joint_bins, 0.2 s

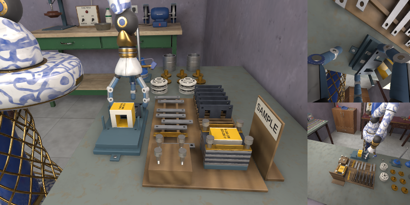R joints -34 41 -25 129 23 18 81, 398 27 39, -1 -17 -99, 0 -99 17, 99, tips 0 -54 147, 54 27 147, -54 26 147. Torso joints 576. Base. Camera 541 -579 355, -9 88 -47, 100 8 -3

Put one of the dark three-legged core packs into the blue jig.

133 130 131 128 129 125 125 152 128 128 128 128 128 128 128 128 128 128 128 128 128
